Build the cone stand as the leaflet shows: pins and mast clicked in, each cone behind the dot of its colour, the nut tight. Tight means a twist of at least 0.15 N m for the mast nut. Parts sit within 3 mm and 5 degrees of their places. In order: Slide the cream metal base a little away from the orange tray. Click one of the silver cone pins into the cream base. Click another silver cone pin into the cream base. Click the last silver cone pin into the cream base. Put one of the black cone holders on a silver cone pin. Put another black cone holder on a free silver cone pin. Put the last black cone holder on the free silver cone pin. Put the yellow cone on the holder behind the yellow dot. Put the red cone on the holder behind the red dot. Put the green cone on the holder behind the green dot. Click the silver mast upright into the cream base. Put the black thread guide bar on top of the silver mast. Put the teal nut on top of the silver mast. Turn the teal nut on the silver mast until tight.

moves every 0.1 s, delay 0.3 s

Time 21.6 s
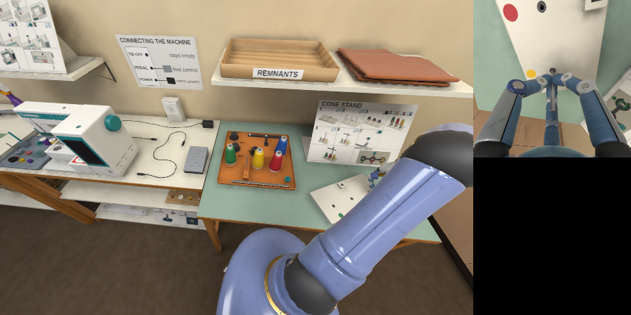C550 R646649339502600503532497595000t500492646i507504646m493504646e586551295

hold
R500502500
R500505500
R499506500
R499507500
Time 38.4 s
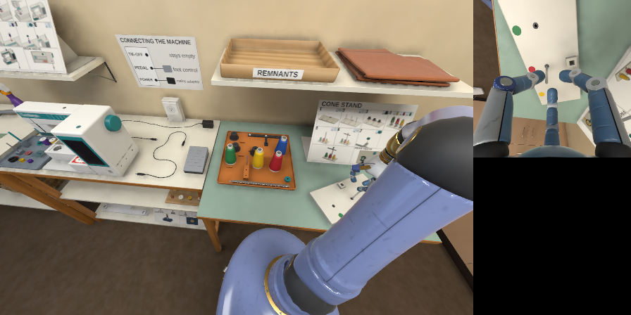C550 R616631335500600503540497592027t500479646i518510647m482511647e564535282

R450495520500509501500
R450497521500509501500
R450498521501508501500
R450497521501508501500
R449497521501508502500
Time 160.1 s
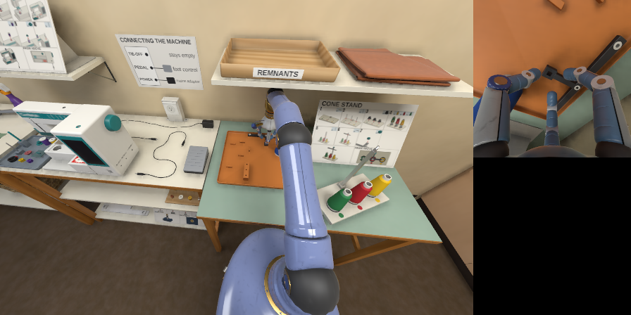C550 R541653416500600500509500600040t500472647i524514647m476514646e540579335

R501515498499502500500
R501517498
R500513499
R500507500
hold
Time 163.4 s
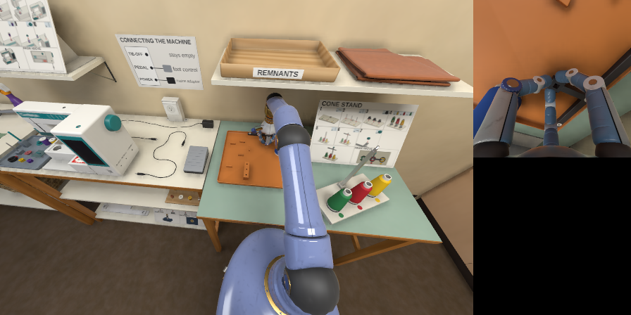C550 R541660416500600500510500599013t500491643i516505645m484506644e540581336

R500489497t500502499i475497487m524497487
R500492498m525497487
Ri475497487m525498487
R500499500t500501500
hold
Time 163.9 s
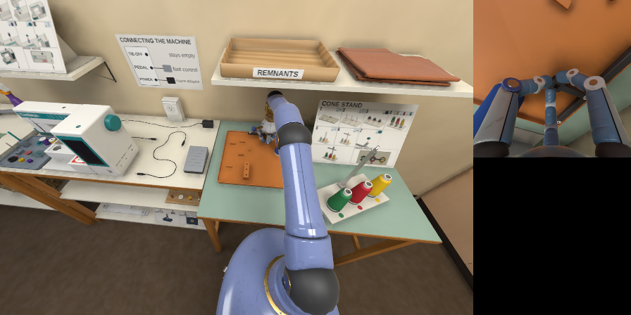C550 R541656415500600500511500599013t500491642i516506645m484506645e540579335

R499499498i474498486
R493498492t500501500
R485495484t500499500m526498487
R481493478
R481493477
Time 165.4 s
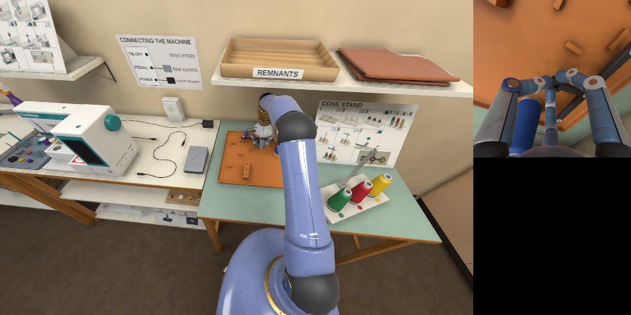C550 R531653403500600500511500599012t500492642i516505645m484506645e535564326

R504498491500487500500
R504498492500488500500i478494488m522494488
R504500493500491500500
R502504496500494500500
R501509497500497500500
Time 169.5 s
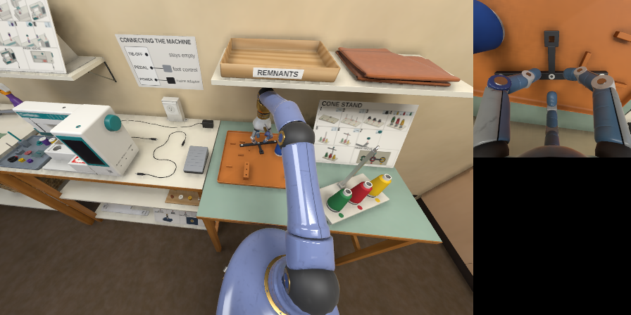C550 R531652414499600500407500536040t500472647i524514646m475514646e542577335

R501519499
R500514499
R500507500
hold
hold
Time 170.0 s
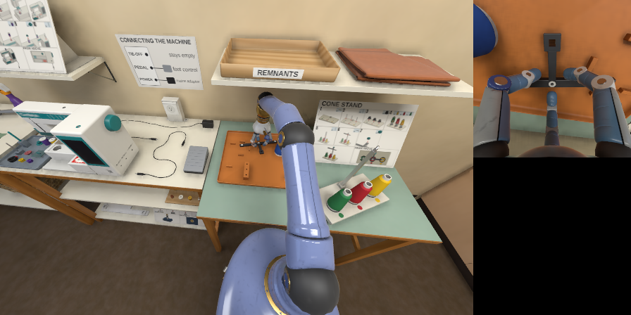C550 R532658414500600500407500536040t500472647i524514646m475514646e542579335

Rt500503500i498499500m502499500
Rt500505500i496498500m504498500
Rt500505500
Rt500505500i496498500m504498500
Rt500505500i496498500m504498500
Rt500505500i496498500m504498500
Rt500505500i496498500m504498500
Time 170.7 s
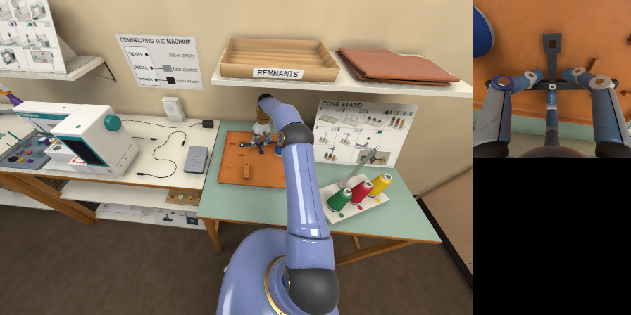C550 R532659414500600500407500536033t500477647i522512646m478512646e542579335

Rt500505500i496498500m504498500
Rt500500499i496498500m499500500
Rt500499500i496498500m499500500
Ri495497500
Ri495497500
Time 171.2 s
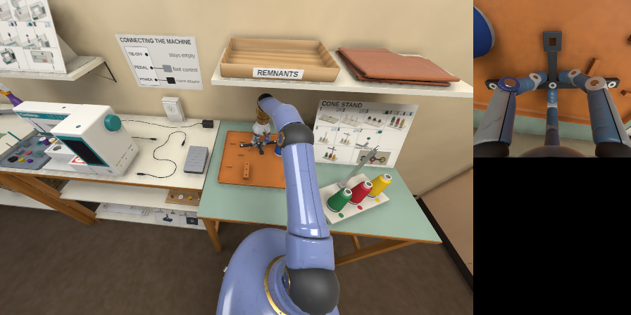C550 R532659414500600500407500536022t500483647i516509647m482511647e542579335

Ri495497500
hold
Rt500506498i493497496m508496497
Rt500511495i487493492m514493493
Rt500513494i484492489m518491491
Rt500508496i489494493m513493494
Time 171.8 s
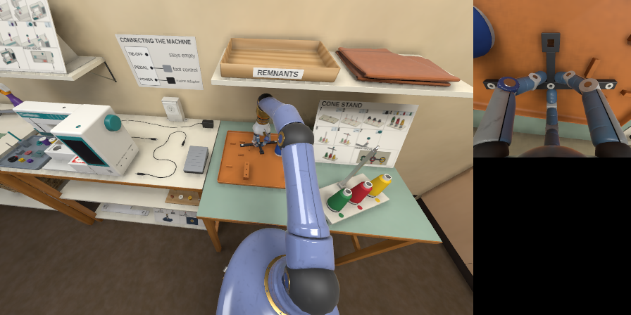C550 R531659414499600500407500536020t500482647i512506648m480511647e542579335

Rm512494495
hold
hold
R499490499501502500500
R496481497502504500500
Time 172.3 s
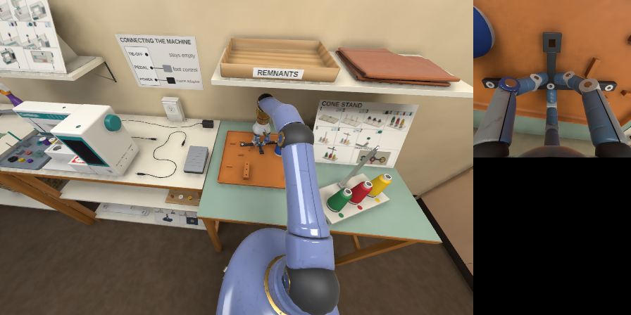C550 R532659414500600500407500536017t500484646i511505646m482510646e542579335

R490482493504508500500
R484488488506513500500
R478489478509518501500
R477487469511521502500t500509496i488494493m514493493
R485482462509523502500t500510495i486493492m516492492
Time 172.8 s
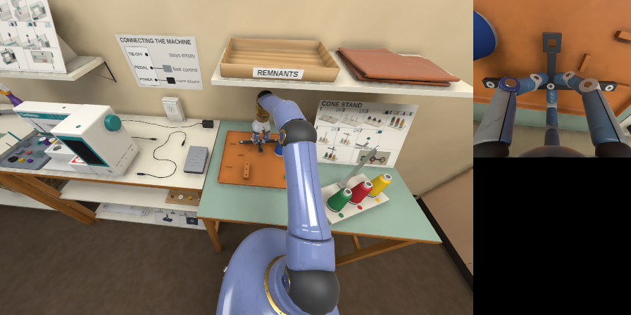C550 R529654413500600503409498542017t500484646i510505646m482510646e541573332

R498479460506525503500t500512494i485492490m518492491
R512476458502527504500
R523474458500529505500t500511495
R531472463497529505500i485492491m517491491
R536471468495529505500
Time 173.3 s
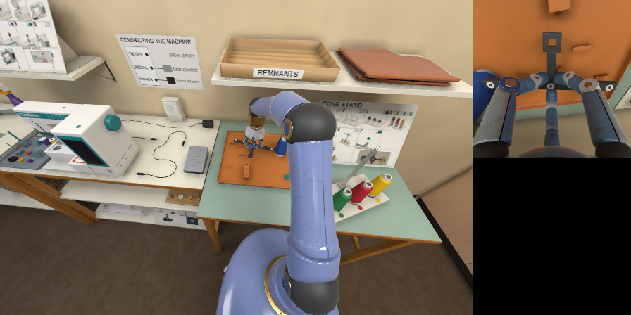C550 R522646397500598520432486572016t500485646i510505646m482510646e536550313

R538470472494529505500
R539469474494529504500
R540468475494529503500
R540469476494528503500
R541468476495528503500
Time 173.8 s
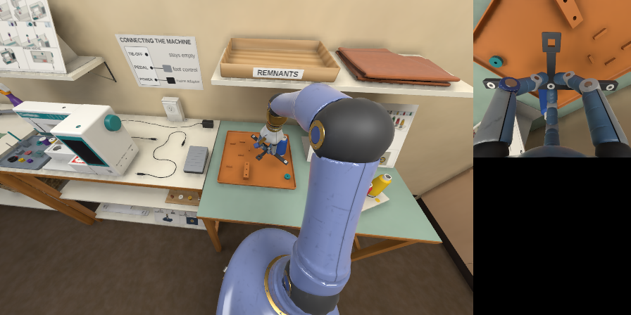C550 R537632378501599517480484597016t500485646i511505646m482510646e540537294

R541468477496528502500i485493491
R541468477496529501500
R542468476496529501500
R541469477497528501500
R541469477498528501500
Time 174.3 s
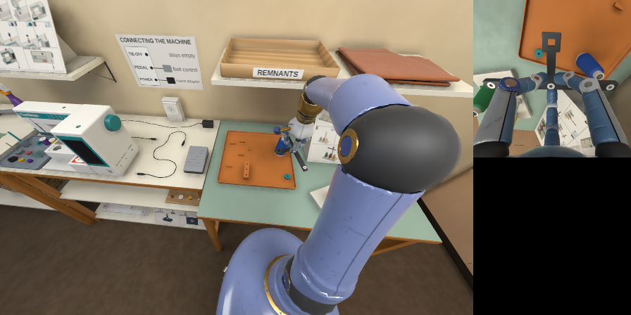C550 R558615365501600509532491594016t500485646i511505646m482510646e544532282

R542469477498529501500
R543470476498529500500
R543472475498529500500
R543474475498530500500i485494492
R545480475499530501500
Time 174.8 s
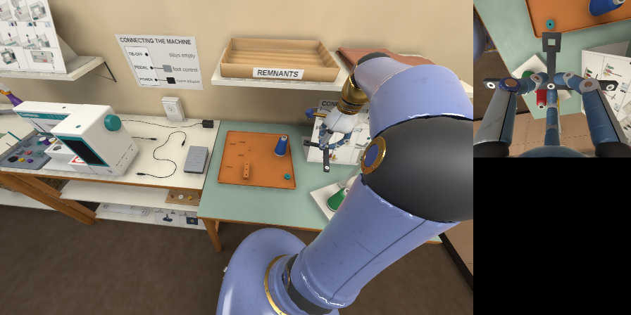C550 R580599352501600505576496565016t500485646i511505646m482510646e547531275

R546486475499530501500
R543495477498528501500t500509496i487495494m515492493
R537502481498524501500t500510495i486494492m516491492
R528506486498518500500i485493491m517491491
R519505490499512500500t500507497i489496494m512494494
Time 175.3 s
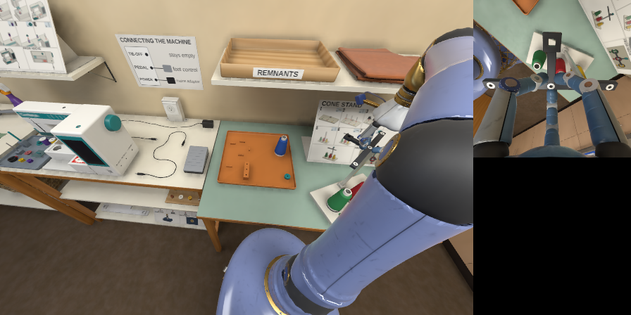C550 R604587339501600503599498516016t500485646i511506646m482510646e551531275

R509502495i490497495
hold
Ri489496494
hold
R501500501
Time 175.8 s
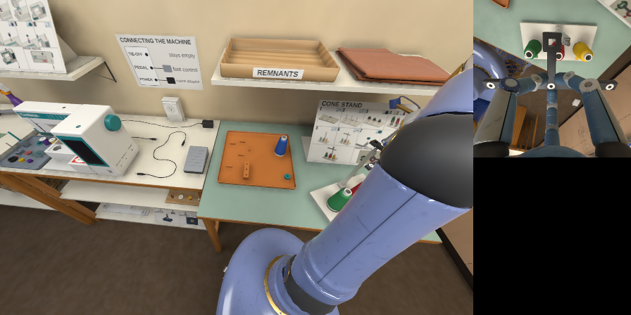C550 R617589332500600500599500487016t500485646i511506646m482510646e555533280

R510500502499499499500
R518501503
R516505503499499499500
R508507501
R503506500
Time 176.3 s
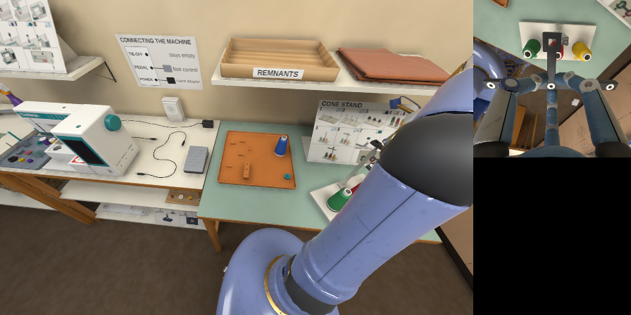C550 R619588333501600500599499487016t500485646i511506646m482511646e556533281

R501505500
R500504500
R500503500
R500502500
hold
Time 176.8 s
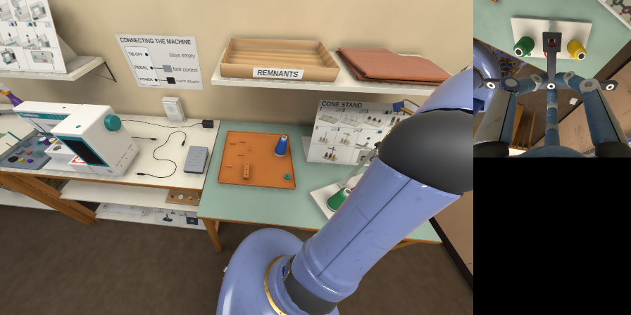C550 R623592333502600499599498488016t500485646i511506646m482511646e558534284

hold
hold
R500502500
R500505500
R500505500
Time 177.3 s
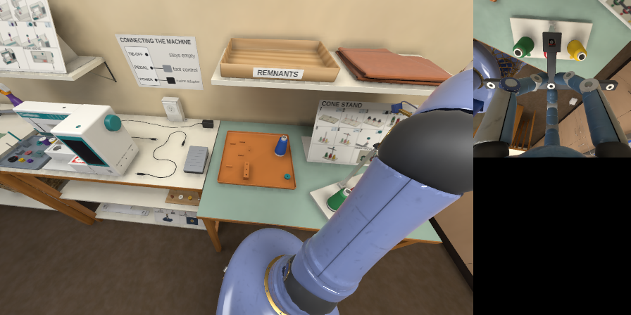C550 R623593333502600499599498488016t500485646i511506646m482511646e558534284

R500505500
R500505500
R500504500
R500503500t501507497i488497495m513494494
R500503499
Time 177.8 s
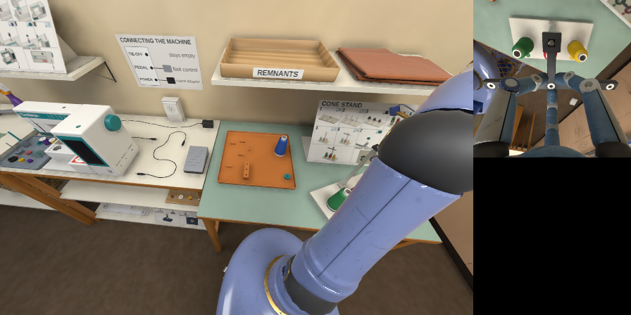C550 R623595333502600499599498488016t500485646i511506646m482511646e558534284

hold
R500501500
hold
hold
Rt501505498i491497496m510495496
Rt500502499i497499499m503498499
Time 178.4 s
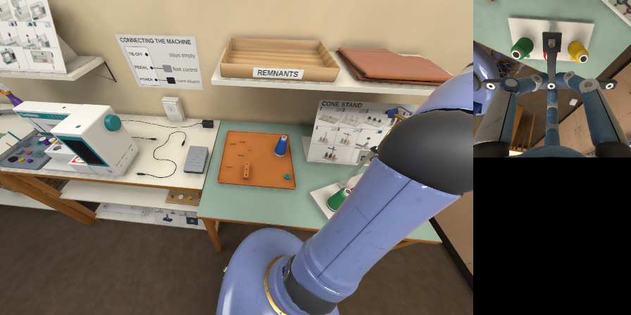C550 R623597333502600499599498488016t500485646i511506647m482511646e558534284

Rt500499500i501500500m499500500
R500500500500501500500t500499500i501501500m499501500
Rt500498500i502501500m499501500
R500498500t500498500i502502500m498501500
R499488500t500494500i506504500m496503500
R496479500500499500500t500490500i512507499m493504499
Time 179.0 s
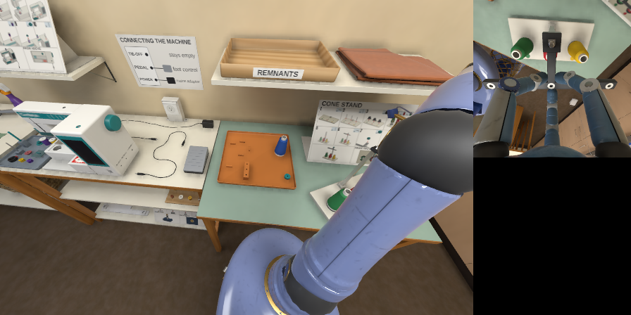C550 R623597333502600499599498488020t500484646i512506647m481512647e558534284

R488478503i510506500m495503500
R478483506500499500500m498501500
R467492511m501499500
R459503514
R456515517m501499500
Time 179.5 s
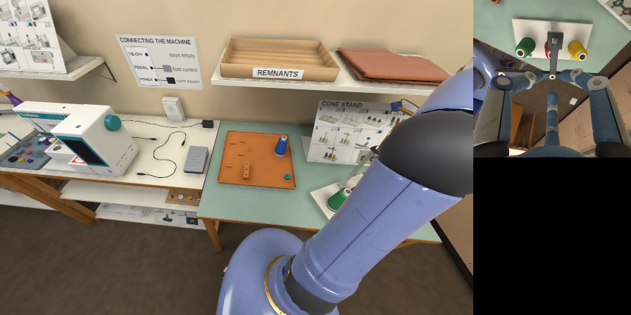C550 R621590334502600499599498488037t500474646i522512646m475515646e557534283

R458524518501499501500
R461530518
R463534516
R464538515
R465538514
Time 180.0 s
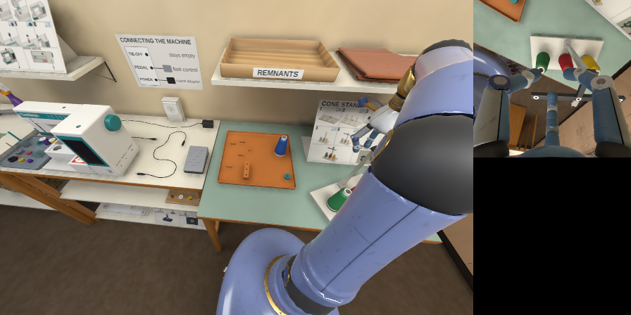C550 R600594341502600500599498489040t500473646i524514647m476514647e550531277

R466538513
R467539513500499501500
R468540513
R468541514
R470541512
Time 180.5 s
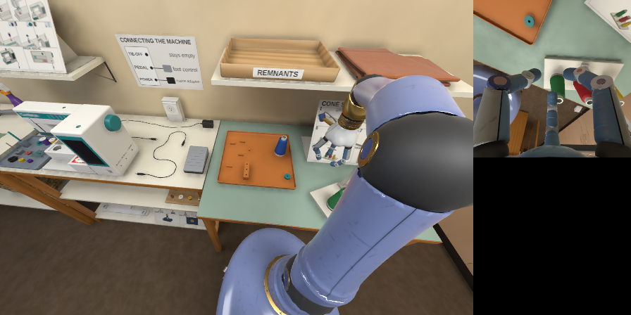C550 R581614349501600500599498490040t500473646i524514647m476514647e547531278

R472541511
R477539509
R483534507
R492525503
R497518501501500501500
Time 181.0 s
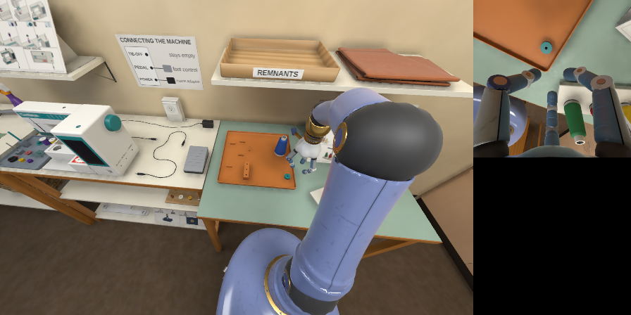C550 R565636356501600499600499491040t500473646i524514647m476514647e544534289

R499510500
hold
hold
hold
R502508504t500501500i497498499m502498499
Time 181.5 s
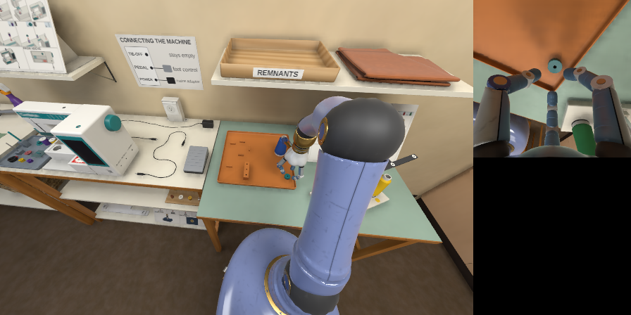C550 R560649358500600500600500491040t500473646i524514647m476514647e543538296

R502516507t500505499i493496498m507496498
R502520506t500501500i497499499m502499499
R501518503t500504499i494497498m505497498
R500516500t500498501i503502501m497501501
R500513500
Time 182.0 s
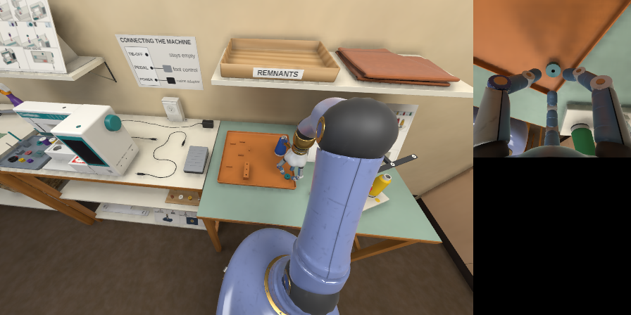C550 R560652360500600500600500491036t500474646i522513646m478513646e544539299

hold
R500502500m498501501
hold
hold
Rt500503500i498499500m502499500
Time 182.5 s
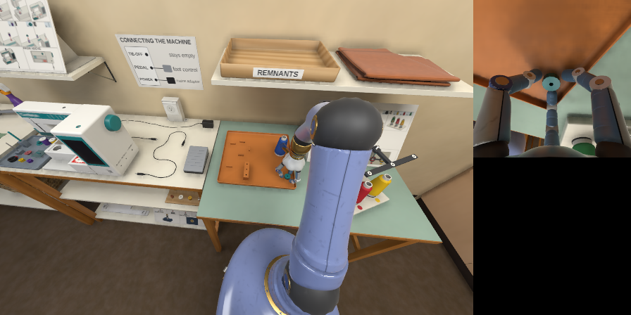C550 R561660361500600500600500491036t500474647i522513646m478512646e544542303

Rt500505500i496498500m504498500
Rt500505500
Rt500505500i496497500m504498500
Rt500505500i496497500m504498500
Rt500505500i496497500m504498500
R500498500t500501500i499500500m502499500
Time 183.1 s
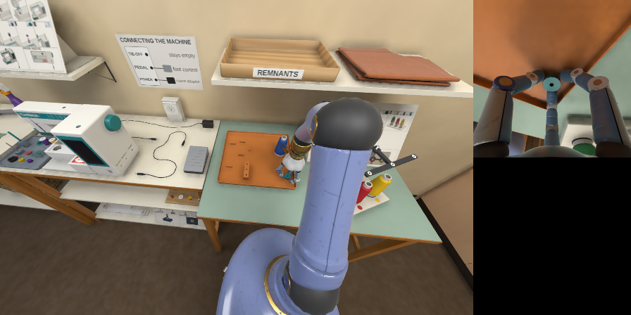C550 R561660361500600500600500491029t500479647i519512646m480511647e544542303

R501488500500498500500t500504498i495497497m505497497
R503476499500496500500t500508496i489494495m510494495
R508467499500489500500t500511494i486491492m514492492
R515461498500482500500i486492493m513493493
R522458498500477500500
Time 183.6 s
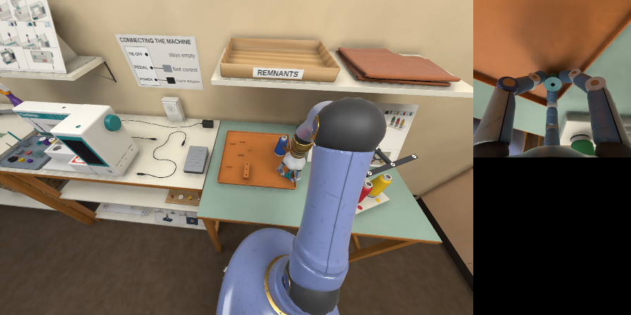C550 R561656361500600500600500493023t500482647i517510647m483510647e544541302

R526458497500476500500
R528458497499475500500t500509496
R530458496499475500500
R531459496500476501500
R532460496500476501500
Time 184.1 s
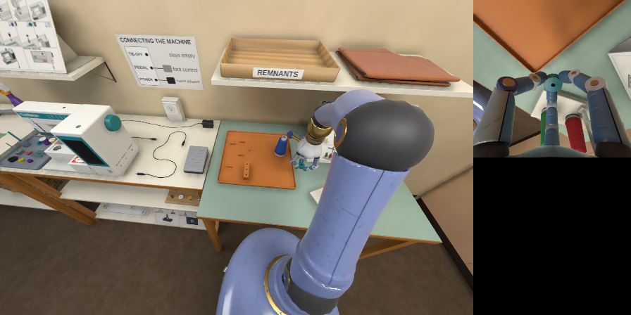C550 R571635359500600501596500528021t500483646i517510646m483509646e547536291

R533460497499475500500
R533460497499475500500
R533461496500475500500
R534460496500474500500
R535461496500473500500
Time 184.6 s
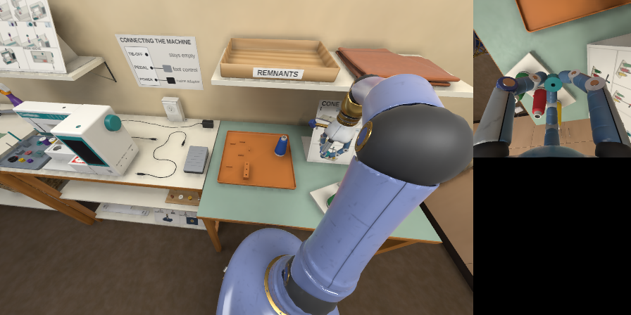C550 R588613357500600500573500568021t500483646i517510646m483509646e551534286

R535464497499473500500
R536467496500473500500i487491492m513495494
R537473495500473500500
R534485493500475500500
R529496493500478500500
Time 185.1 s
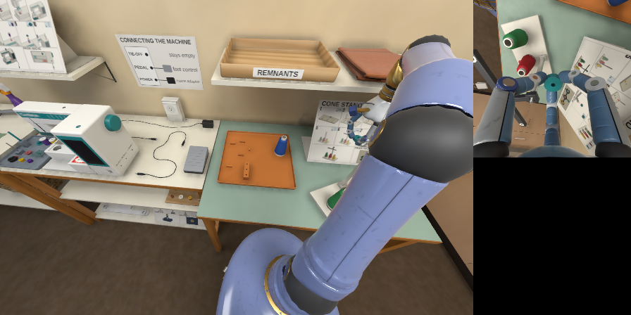C550 R606592354500600500533500595021t500483646i517510646m483509646e558536288

R521503494500483500500
R514505496500489499500
R508504498500495499500
hold
hold
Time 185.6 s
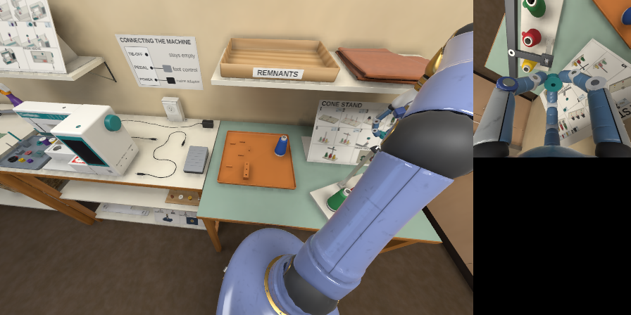C550 R621587351499600500494500600021t500483646i517509646m484509646e567540292

hold
R492502493501500499500
R486505487
R486506487501500499500
R493508494501500499500
R498507498i486493493
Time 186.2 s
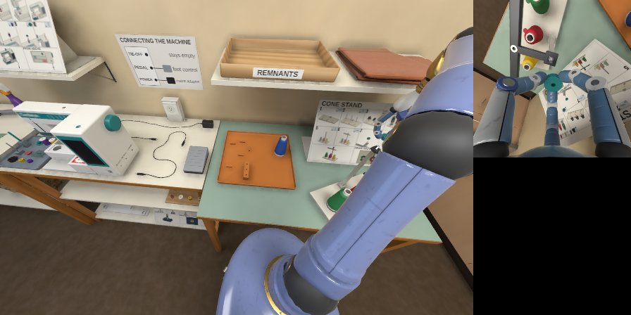C550 R621589350500600500492500600021t500483646i517509646m484509646e566539290

R500504499
R501503500
R501504500
hold
R500501500
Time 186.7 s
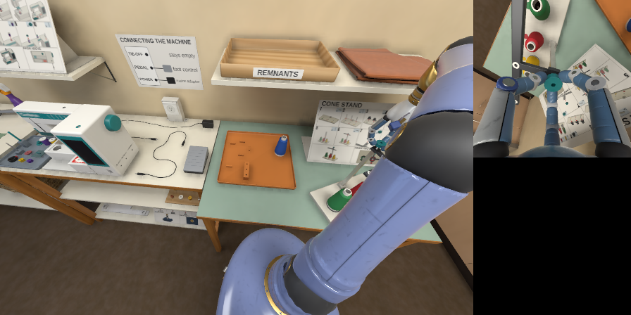C550 R618592346502600502491498600021t500483646i517510646m484509646e562536285

hold
hold
R500502500
R500504500
hold
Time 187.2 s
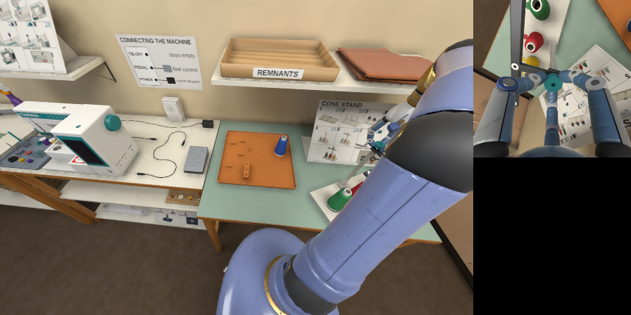C550 R618593346502600502491498600021t500483646i517510646m484509646e562536285

hold
R500502501499500501500t501511495i483490491m515493493
R500502501498504502500t501516492i476487485m521490488
R500502501498521502500t501517492i476486485m522489488
R500502501499540500500i475487485
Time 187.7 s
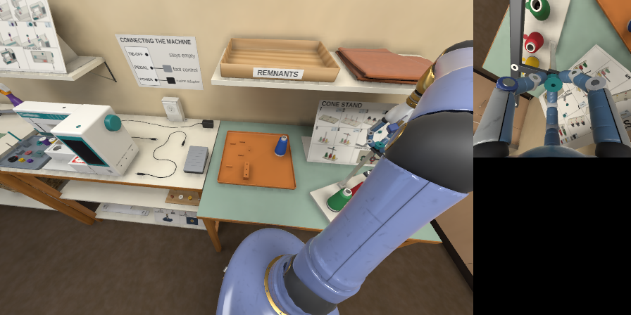C550 R617593346502600502491498600021t500483646i517510646m484509646e562536285

R500502501500551500500t501517492
R499502501500553500500
R500502501499553500500
R500502501499553500500
R500502501500553499500
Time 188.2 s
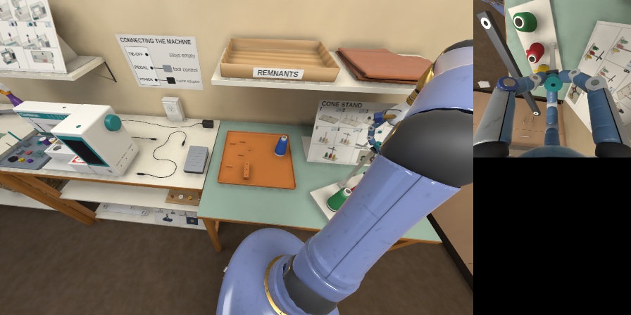C550 R617593346500600500548500588020t500483646i517509646m485509645e562536287

R501502501500553499500
R501502501500553500500
R501502501499553500500
R501502500499553500500
R501502500500553499500
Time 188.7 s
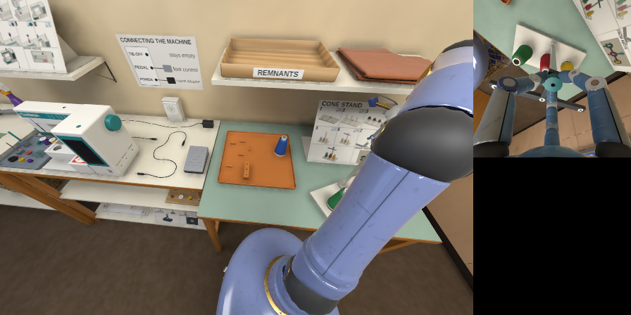C550 R617593346500600500599500511020t500483646i517509646m485509645e561537289

R501502500500553499500
R502502500499553500500
R502502500499553500500
R501502500499553499500
R501502499499553499500t501517491m522491487
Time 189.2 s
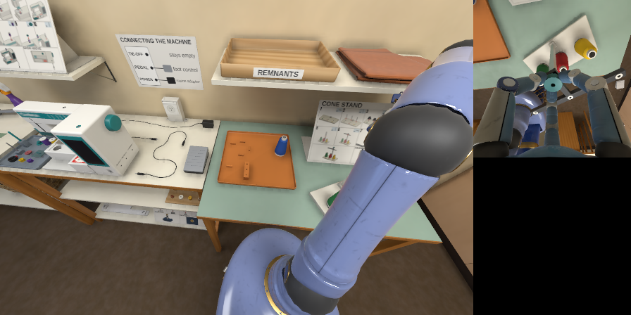C550 R617594347500600500565500424020t500483646i517509646m484508645e559537291

R501502499499554500500
R501502499500553500500
R501502499500550499500
R501502498499532499500
R501502498499512500500
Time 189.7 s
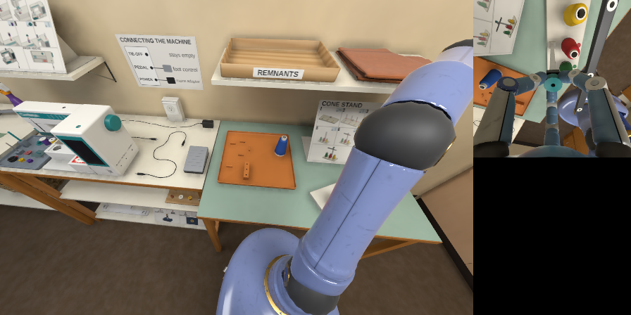C550 R617594347500600500475500403020t500483646i517509646m484508645e557538293

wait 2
R500500500500500500500
hold
R500500499
hold
R500500500t501517491m522492488
